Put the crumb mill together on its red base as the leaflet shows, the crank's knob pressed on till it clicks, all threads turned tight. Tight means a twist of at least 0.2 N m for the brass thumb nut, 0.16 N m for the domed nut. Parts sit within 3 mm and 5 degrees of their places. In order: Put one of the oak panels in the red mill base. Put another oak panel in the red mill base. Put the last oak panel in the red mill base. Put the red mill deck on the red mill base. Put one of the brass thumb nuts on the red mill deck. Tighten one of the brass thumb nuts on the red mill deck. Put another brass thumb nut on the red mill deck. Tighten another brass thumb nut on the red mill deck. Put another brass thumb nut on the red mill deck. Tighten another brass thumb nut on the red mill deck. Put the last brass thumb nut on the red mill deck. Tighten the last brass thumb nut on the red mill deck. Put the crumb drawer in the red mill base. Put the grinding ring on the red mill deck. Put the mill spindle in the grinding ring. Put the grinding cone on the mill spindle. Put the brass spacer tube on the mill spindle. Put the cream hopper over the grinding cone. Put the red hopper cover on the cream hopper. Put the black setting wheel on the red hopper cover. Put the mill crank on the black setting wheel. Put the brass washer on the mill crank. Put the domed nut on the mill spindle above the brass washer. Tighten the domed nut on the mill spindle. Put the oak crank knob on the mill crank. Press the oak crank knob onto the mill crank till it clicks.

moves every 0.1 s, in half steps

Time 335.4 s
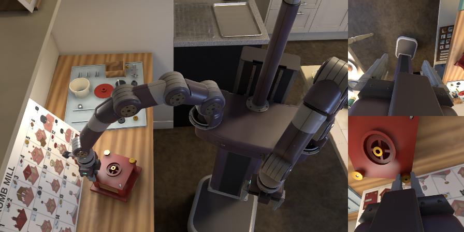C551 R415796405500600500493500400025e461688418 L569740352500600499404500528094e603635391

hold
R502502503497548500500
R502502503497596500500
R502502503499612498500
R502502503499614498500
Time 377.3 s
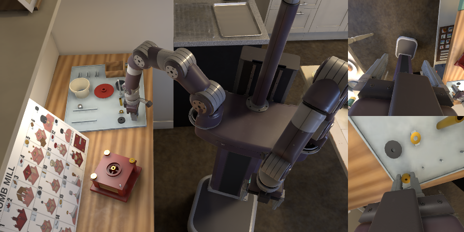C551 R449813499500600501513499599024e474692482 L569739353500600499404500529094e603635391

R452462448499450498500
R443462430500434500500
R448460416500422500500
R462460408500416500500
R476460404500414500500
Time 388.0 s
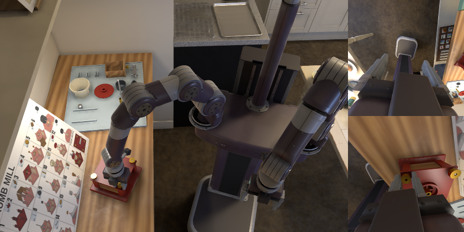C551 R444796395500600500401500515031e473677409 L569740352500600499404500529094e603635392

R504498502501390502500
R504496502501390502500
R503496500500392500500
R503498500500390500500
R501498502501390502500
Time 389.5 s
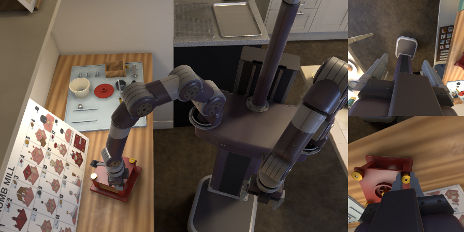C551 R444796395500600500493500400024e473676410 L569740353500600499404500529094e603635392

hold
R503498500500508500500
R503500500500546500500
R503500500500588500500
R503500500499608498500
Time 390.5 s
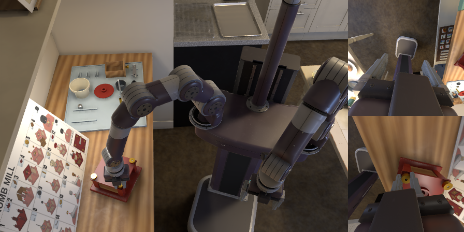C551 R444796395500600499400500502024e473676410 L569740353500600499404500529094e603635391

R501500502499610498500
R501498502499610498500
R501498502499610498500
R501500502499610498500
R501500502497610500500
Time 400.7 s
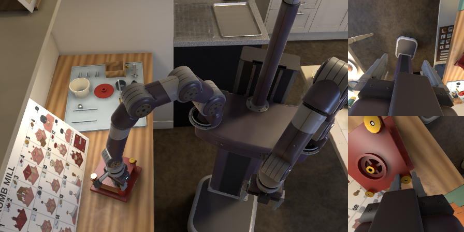C551 R445797395500600500588500453032e472677409 L569740352500600499404500529094e603635392

R501498502501392502500
R502496503500392503500
R504496502500390500500
R501498502500390500500
R500498500501390502500
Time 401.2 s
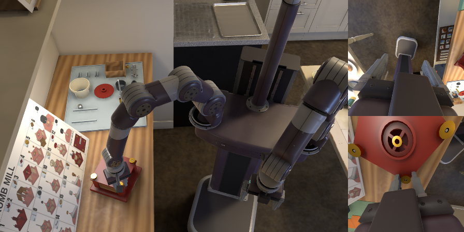C551 R444797395500600500585500553032e472676409 L569740352500600499404500529094e603635392

R501498502501392502500
R503498500500390500500
R503498500500390500500
R501498502501390502500
R501498502501390502500
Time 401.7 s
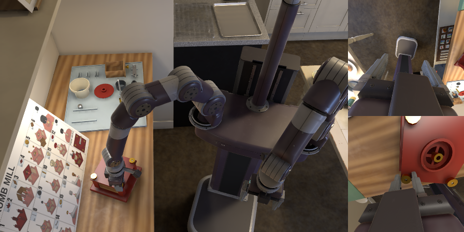C551 R444797395500600499495501600032e472677409 L569740352500600499404500529094e603635392

R503496500501392502500
R503498500501392502500
R503498500500392500500
R503498500500390500500
R501498502501390502500
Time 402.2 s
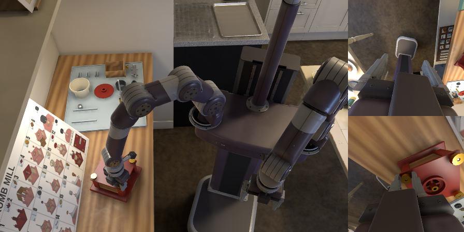C551 R444797395500600499411501545032e472677410 L569740352500600499404500529094e603635392

R504498502501390502500
R504498502501390502500
R503496500501390502500
R503496500501392502500
R504498502501392502500
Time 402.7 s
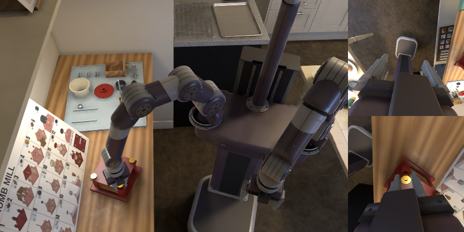C551 R444797395501600500417500444032e472677409 L569740352500600499404500529094e603635392

R504498502501390502500
R501498502500390500500
R501498502500398500500
R501498502498438501500
R503498500498478501500
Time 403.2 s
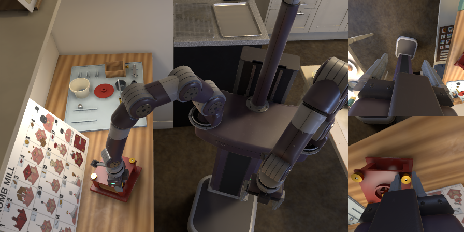C551 R444797395501600500492500400031e472677409 L569740352500600499404500529094e603635392

hold
hold
R501496502500502500495
hold
hold
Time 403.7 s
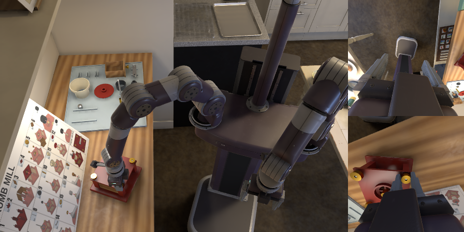C551 R444797395501600500493500400026e472677409 L569740352500600499404500529094e603635392

R504498502500500500495
hold
R503498500501500502495
hold
R503498500500500500500
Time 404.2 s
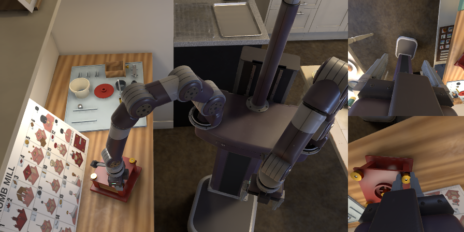C551 R444797395500600500493500400024e473677409 L569740352500600499404500529094e603635391

R503498500500508500500
R503498500500546500500
R503498500499588498500
R503498500499608498500
R503498500497610500500
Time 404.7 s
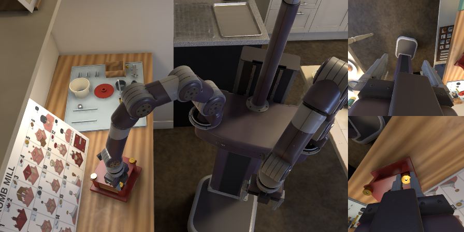C551 R444797395500600500440500420024e473677409 L569740352500600499404500529094e603635391

R503498500497610500500
R503498500497610500500
R501498502499610498500
R501498502499610498500
R501498502497612500500
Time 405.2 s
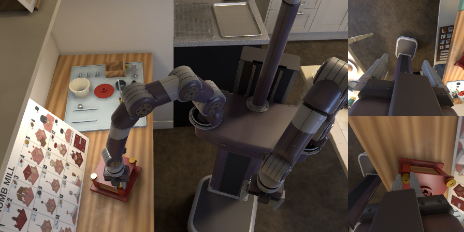C551 R444797395500600500401500512024e472677409 L569740352500600499404500528094e603635391

R501498502497610500500
R501498502499610498500
R501498502499610498500
R501498502497610500500
R501498502497610500500
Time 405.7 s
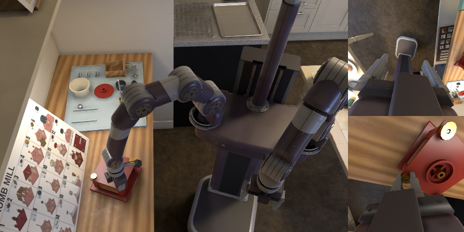C551 R444797395499600500463500593024e472677409 L569740352500600499404500528094e603635392

R501498502497610500500
R502498503497610500500
R502498503497610500500
R502498503499612498500
R502498503499610498500
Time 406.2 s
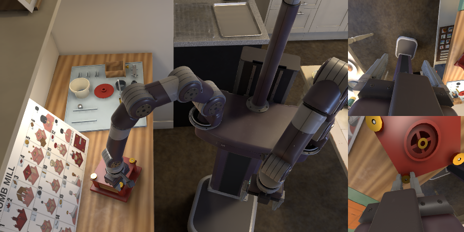C551 R444797395500600500563500578024e472677409 L569740352500600499404500528094e603635392

R502498503498610501500
R502498503498610501500
R504498502498610501500
R504498502500610500500
R504498502499610498500
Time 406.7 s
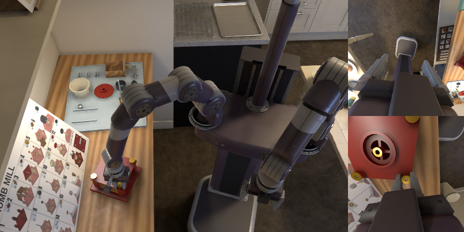C551 R444797395500600501598500483023e472677409 L569740352500600499404500529094e603635392

R504498502497610500500
R504498502500602500500
R504498502500562500500
R504498502500520500500
hold
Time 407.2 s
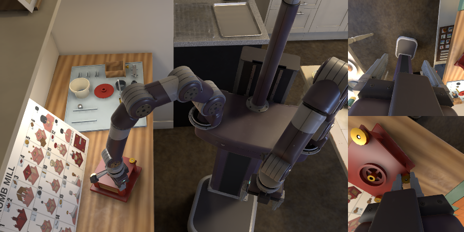C551 R444797395500600500564500423023e472677409 L569740352500600499404500529094e603635392

hold
R504498502500500500510
R504498502500500500508
hold
hold
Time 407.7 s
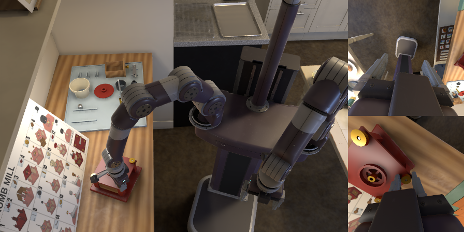C551 R445797395500600501563500423031e472677409 L569740352500600499404500529094e603635392

R501498502500492500500
R501498502500452500500
R501498502500412500500
R503496500501396502500
R503496500501390502500
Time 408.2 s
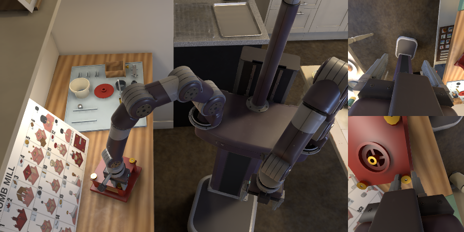C551 R445797395500600501598501479031e473677409 L569740352500600499404500529094e603635392

R502498503500390500500
R501498502500390500500
R501498502501392502500
R501498502501390502500
R501498502500388500500
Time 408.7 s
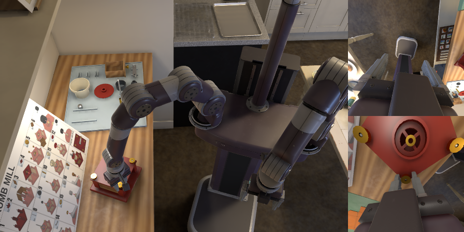C551 R444797395499600500566500575031e473677409 L569740352500600499404500529094e603635392

R501498502500390500500
R501498502501392502500
R503496500501392502500
R503496500501390502500
R501498502503390500500
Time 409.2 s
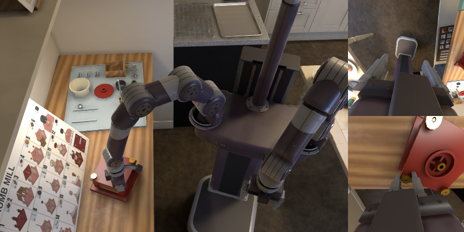C551 R444797395499600500467500594031e472676409 L569740352500600499404500529094e603635392

R501498502502390499500
R503498500500392500500
R503498500501390502500
R503498500501390502500
R503498500501390502500
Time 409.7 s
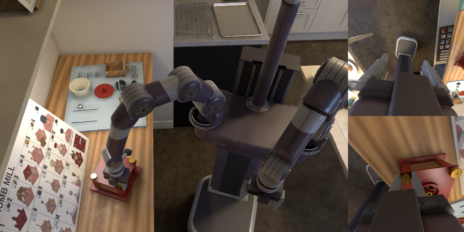C551 R444797395500600499402500518031e472677409 L569740352500600499404500529094e603635392

R503498500501392502500
R503496500500390500500
R504498502500390500500
R502498503501390502500
R501498502501390502500
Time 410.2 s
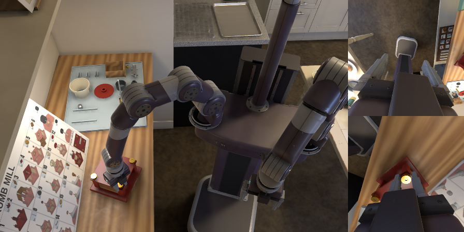C551 R444797395500600500436500423031e472677409 L569740352500600499404500529094e603635392

R503498500501390502500
R504498502501398502500
R504496502500438500500
R503496500500480500500
R501498502
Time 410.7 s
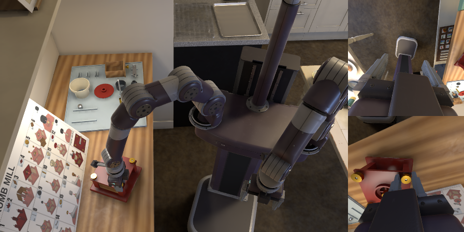C551 R445797395501600500491500400031e472677409 L569740352500600499404500529094e603635392

hold
R503498500500500500495
hold
R501498502498500501495
R502498503
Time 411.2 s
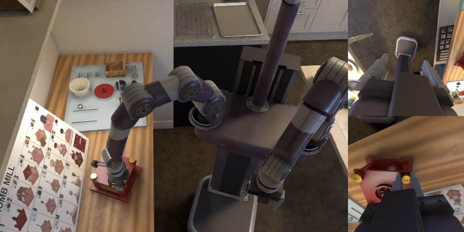C551 R445797395500600500491500400024e472677409 L569740352500600499404500529094e603635392

R503498500500502500495
hold
R503498500500508500500
R503498500500544500500
R501498502500586500500
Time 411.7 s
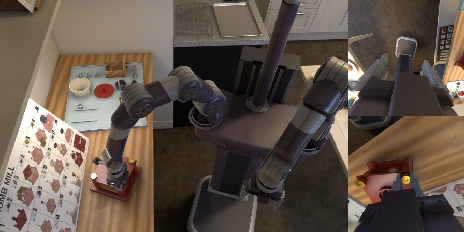C551 R445797395500600500467500406024e472677409 L569740352500600499404500529094e603635391

R501498502497604500500
R501498502497606500500
R501498502499606498500
R501498502499606498500
R501498502499606498500
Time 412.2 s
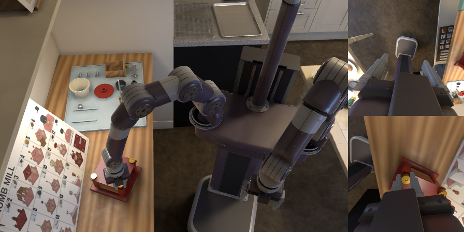C551 R444797395500600499402500479024e472677409 L569740352500600499404500528094e603635391

R501498502500608500500
R501498502500606500500
R502498503497606500500
R502498503497606500500
R502498503499606498500
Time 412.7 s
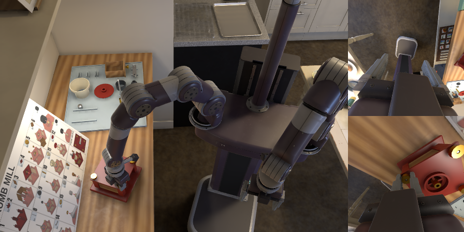C551 R444797395499600499432500573024e472677409 L569740352500600499404500528094e603635392

R502498503499606498500
R502498503499606498500
R502498503499606498500
R502498503497606500500
R504498502497606500500
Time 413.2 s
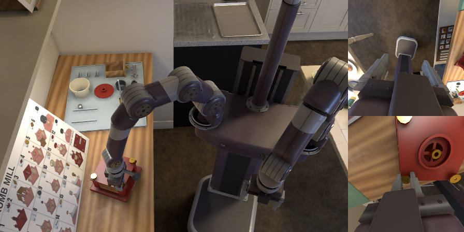C551 R444797395499600500526500596024e472677409 L569740352500600499404500529094e603635392

R504498502497608500500
R504498502497608500500
R504498502499608498500
R504498502499608498495
R504498502500608500500
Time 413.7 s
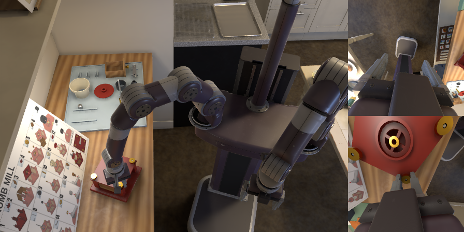C551 R444797395500600500596500527024e472677409 L569740352500600499404500529094e603635392

R504498502500608500500
R504498502498600501505
R504498502498562501500
R504498502500522500505
R503498500500504500500
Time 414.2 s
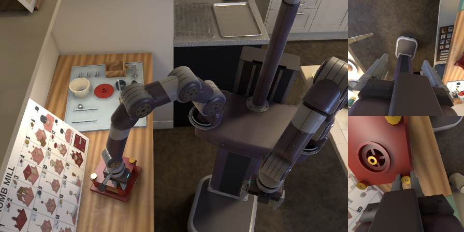C551 R444797395500600501595500470025e472677409 L569740353500600499404500529094e603635392

R503498500500500500505
hold
hold
R503498500500500500510
R503498500500500500507
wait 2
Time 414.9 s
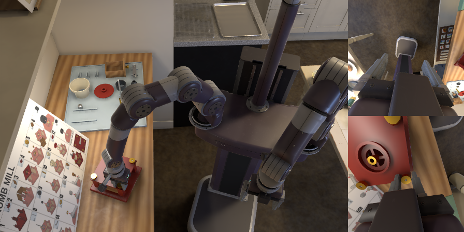C551 R445797395500600501595500470032e472677409 L569740352500600499404500528094e603635391

R502494503
R502488503
R502476506498496501500
R500462513498490501500
R489460534500472500500
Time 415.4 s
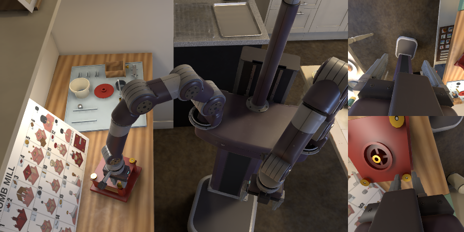C551 R444793396500600500596500473032e474673411 L569740352500600499404500529094e603635392

R475470565503448500500
R467482589501430502500
R466492603500418500500
R468498606502414499500
R474500606503412500500
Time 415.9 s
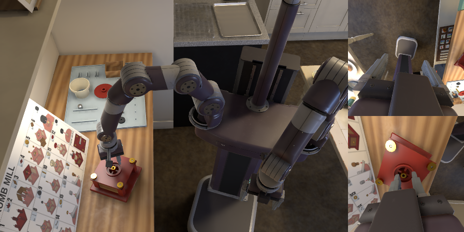C551 R437788417500600499595500531032e469670427 L569740353500600499404500529094e603635391

R481500606502412503500
R488498605503412500500
R492500605503412500500
R497504604503412500500
R500506604504412502500
